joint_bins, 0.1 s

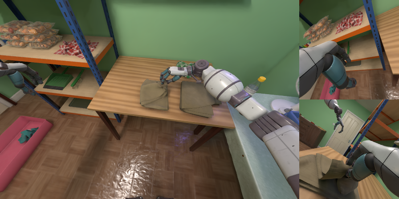R joints 75 38 -50 75 128 -63 -81, 782 -101 867, 4 60 -80, 5 80 60, 0, tips 20 46 153, 32 64 154, 7 68 155. L joints 44 105 -30 116 68 -45 52, 600 585 999, 1 0 -100, -96 -28 -1, 60, tips 22 -17 153, 30 -98 154, 6 -98 155. Torso joints 438. Base. Head 0 52. Camera 211 0 1385, 62 0 -78, 0 -100 0

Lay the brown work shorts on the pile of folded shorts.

126 128 130 125 130 125 123 1 128 128 128 128 128 128 128 128 128 128 128 128 128 128 128 128 128 128 128 128 128 128 128 128 128 128 128 128 128 128 128 128
